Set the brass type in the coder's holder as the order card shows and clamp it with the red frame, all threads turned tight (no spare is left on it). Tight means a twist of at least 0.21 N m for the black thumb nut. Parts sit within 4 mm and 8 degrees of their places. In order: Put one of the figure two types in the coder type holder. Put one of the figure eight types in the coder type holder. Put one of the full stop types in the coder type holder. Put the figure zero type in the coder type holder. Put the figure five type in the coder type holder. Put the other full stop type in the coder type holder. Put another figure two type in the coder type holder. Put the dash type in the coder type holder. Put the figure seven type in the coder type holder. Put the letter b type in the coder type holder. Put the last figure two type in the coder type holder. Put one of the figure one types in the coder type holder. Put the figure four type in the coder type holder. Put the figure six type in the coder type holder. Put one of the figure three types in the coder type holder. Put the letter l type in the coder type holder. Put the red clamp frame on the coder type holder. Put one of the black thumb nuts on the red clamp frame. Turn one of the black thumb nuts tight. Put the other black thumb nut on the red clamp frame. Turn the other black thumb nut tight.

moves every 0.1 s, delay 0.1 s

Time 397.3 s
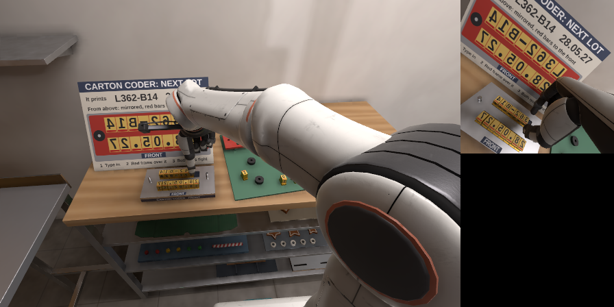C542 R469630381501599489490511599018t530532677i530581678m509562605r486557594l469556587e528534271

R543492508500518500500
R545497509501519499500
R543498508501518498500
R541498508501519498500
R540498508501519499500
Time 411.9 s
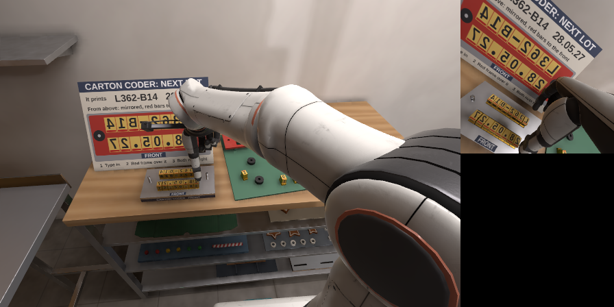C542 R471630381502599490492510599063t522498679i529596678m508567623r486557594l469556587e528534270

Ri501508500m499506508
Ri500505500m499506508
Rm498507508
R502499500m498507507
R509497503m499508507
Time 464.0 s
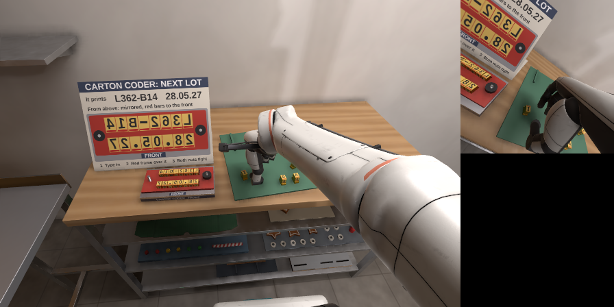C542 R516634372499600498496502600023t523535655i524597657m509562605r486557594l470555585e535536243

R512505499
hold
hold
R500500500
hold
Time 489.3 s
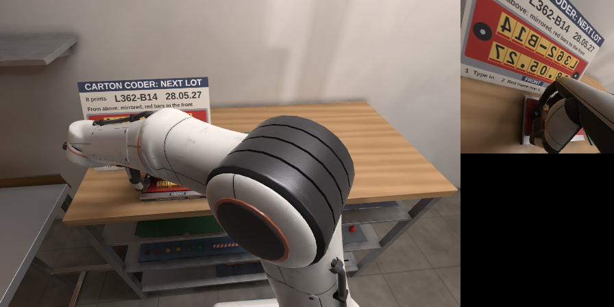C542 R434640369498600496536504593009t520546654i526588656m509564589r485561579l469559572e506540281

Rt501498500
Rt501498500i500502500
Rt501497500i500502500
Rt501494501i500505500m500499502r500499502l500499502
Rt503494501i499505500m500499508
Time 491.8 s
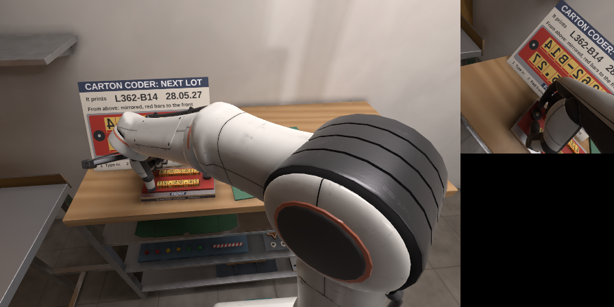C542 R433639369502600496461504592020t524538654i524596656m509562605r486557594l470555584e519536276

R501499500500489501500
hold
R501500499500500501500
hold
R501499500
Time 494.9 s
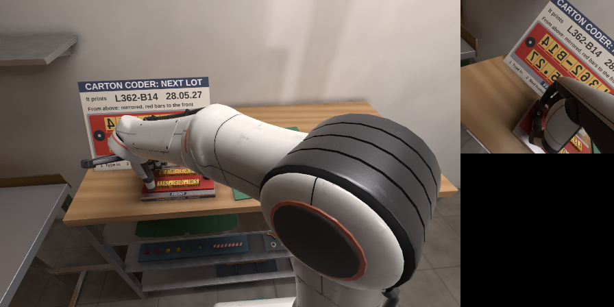C542 R433640369499600495477504597009t521546653i525588655m509564590r485560580l469560572e517536276

R502498499500512500500t507515494i503484493
Rt508518492i504482491
hold
hold
R501498498500508499500
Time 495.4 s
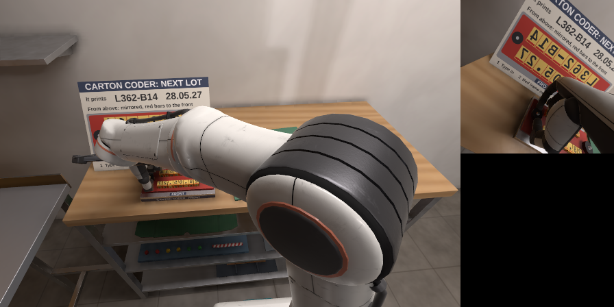C542 R433640369499600496494504600009t520546653i527588656m509564589r486561579l469560572e515537277

R500499498500517499500
R500499498500521500500
R501499498500519500500t511518492i501482491
R501499499500512499500
hold
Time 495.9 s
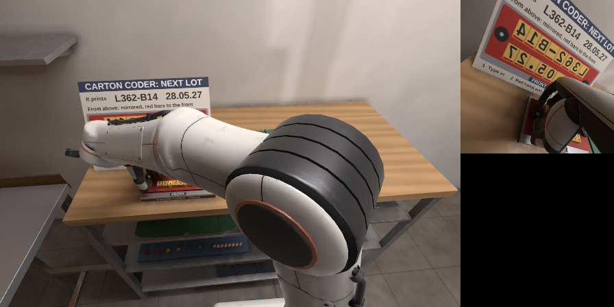C542 R433640369498600496521505598009t518546653i527588656m509564589r486561579l469560572e509539280

hold
Rt509514495i501487494
Rt503505498i500495498
Rt500499500i500501500
Rt500499500
R502499498t501498500i500502500
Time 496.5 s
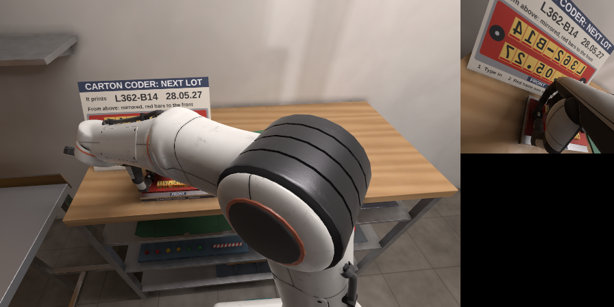C542 R433640369499600495523505597011t517545653i526590656m509564589r486561579l469560572e509539280

Rt501498500i500502500
Rt501494501i499505499m500499503r500499502l500499502
Rt503494501i498505500m500499508
Rt504496501m500499508r500497508l501497507
Rt504498500i499501500m500500509r500498505l501498504
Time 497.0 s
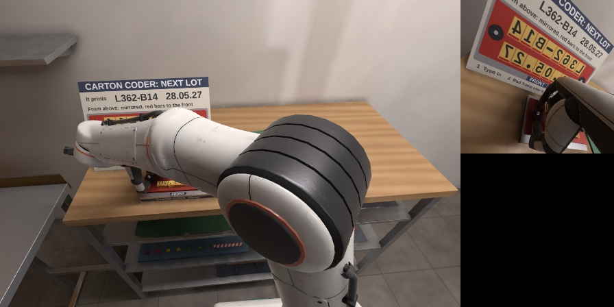C542 R433640369499600496524505597019t520539654i525596656m509563594r486560581l468559574e509539280

Rt503499500m500500508r500498509l501498507
Rt502500500i500499500m500499507r500499507l501499506
Rr500499506l501499506
hold
Rm499500501r500500501
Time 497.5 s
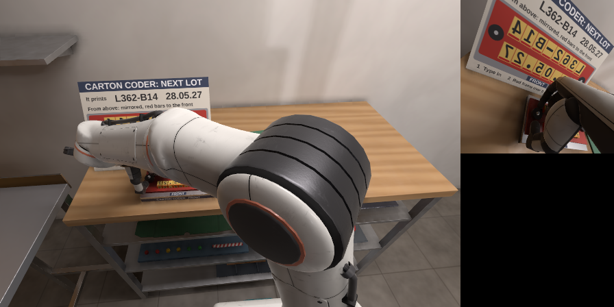C542 R433640369499600496524505597020t524538654i524595656m509562605r486557593l470555584e509539280

R501498500t500497500i499503500
R501491500t499493502i498507502m500500501
R501483499
R502472498i499504501
R504463495
R510461489
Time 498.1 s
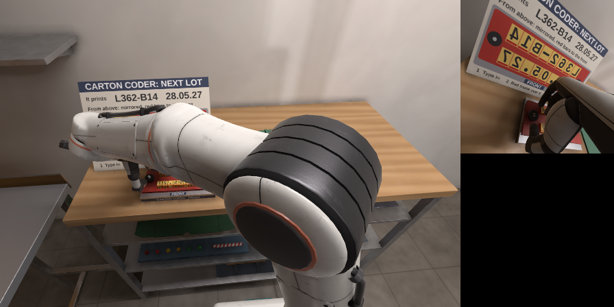C542 R434631368499600496524504597030t523531656i523602658m509562606r486557594l470555585e513537277

R515463483
R519470478
R520475477
R518483481
R513490486
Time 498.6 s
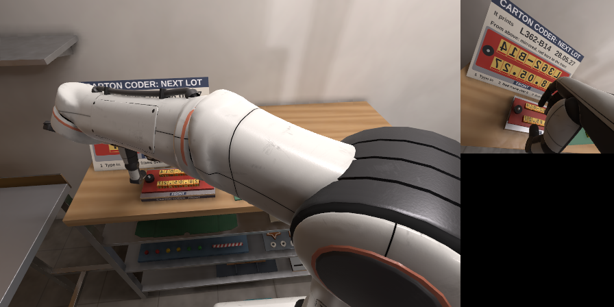C542 R442614358498600496524504597030t523531656i523602658m509562606r486557594l470555585e525534268

R507496492
hold
hold
hold
hold
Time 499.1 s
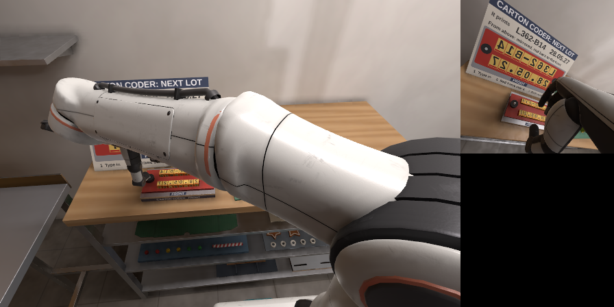C542 R445613355499600496524504597030t523531656i523602658m509562606r486557594l470555585e527534266

R501499500
hold
hold
hold
hold
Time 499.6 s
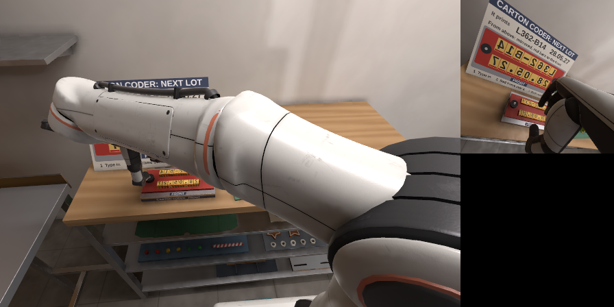C542 R444613355499600496524505597030t523531656i523602658m509562606r486557594l470555585e527534267

hold
hold
hold
hold
hold
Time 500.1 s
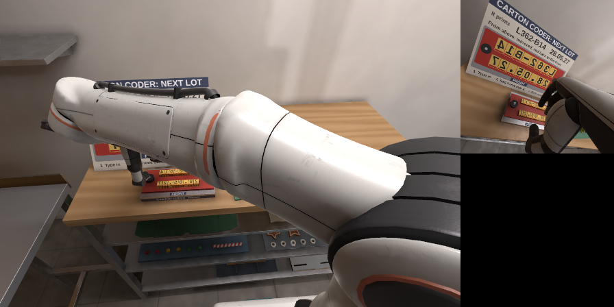C542 R444613355499600496524505597030t523531656i523602658m509562606r486557594l470555585e527534267

done
